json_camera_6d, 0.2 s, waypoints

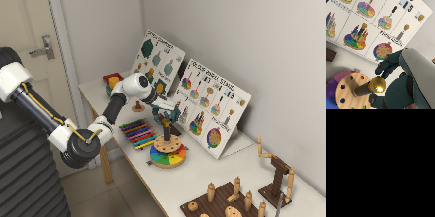R 10 48 1309, 5 83 55, 95 -22 24, 37, tips 15 21 124, 24 73 125, 6 73 126, -10 41 66, -21 39 59. Base. Camera 1746, -5 -83 -55
{"arm": {"position": [0.010, 0.048, 1.309], "rotation": [-0.317, -0.509, 0.800, 0.947, -0.217, 0.238], "gripper": 0.037, "thumb": [0.015, 0.021, 0.124], "index": [0.024, 0.073, 0.125], "middle": [0.006, 0.073, 0.126], "ring": [-0.010, 0.041, 0.066], "little": [-0.021, 0.039, 0.059]}, "base": [0.000, 0.000, 0.000]}

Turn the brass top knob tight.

{"arm": {"position": [0.011, 0.048, 1.308], "rotation": [-0.317, -0.511, 0.799, 0.947, -0.216, 0.237], "gripper": 0.037, "thumb": [0.015, 0.021, 0.124], "index": [0.024, 0.074, 0.125], "middle": [0.006, 0.073, 0.126], "ring": [-0.010, 0.041, 0.065], "little": [-0.021, 0.039, 0.060]}, "base": [0.000, 0.000, 0.000]}
